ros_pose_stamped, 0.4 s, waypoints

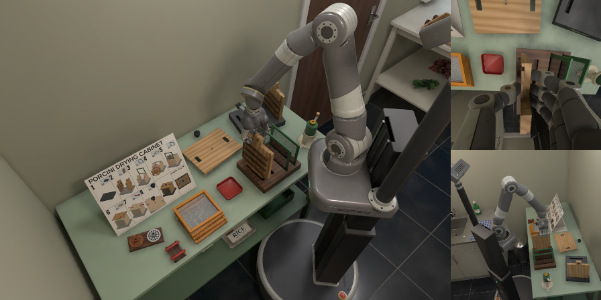R 385 -195 262, -4 -4 -100, -69 -72 5, 10, tips 0 -19 175, 30 14 178, 0 14 178, -30 14 178. Base. Camera 371 781 1357, 9 -63 -77, -99 -13 -1
pose: {position: {x: 0.3853, y: -0.1948, z: 0.2616}, orientation: {x: 0.928, y: -0.371, z: -0.010, w: 0.024}}
gripper: {position: 0.0102}
thumb: {thumb_x: 0.0000, thumb_y: -0.0193, thumb_z: 0.1748}
index: {index_x: 0.0303, index_y: 0.0142, index_z: 0.1776}
middle: {middle_x: 0.0000, middle_y: 0.0143, middle_z: 0.1778}
ring: {ring_x: -0.0303, ring_y: 0.0144, ring_z: 0.1779}
base: {forward: 0.0000, left: 0.0000, turn_left: 0.000}

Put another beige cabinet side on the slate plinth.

pose: {position: {x: 0.3889, y: -0.2119, z: 0.3390}, orientation: {x: 0.985, y: -0.168, z: 0.013, w: 0.032}}
gripper: {position: 0.0000}
thumb: {thumb_x: 0.0000, thumb_y: 0.0148, thumb_z: 0.1556}
index: {index_x: 0.0303, index_y: -0.0037, index_z: 0.1697}
middle: {middle_x: 0.0000, middle_y: -0.0047, middle_z: 0.1691}
ring: {ring_x: -0.0303, ring_y: -0.0046, ring_z: 0.1691}
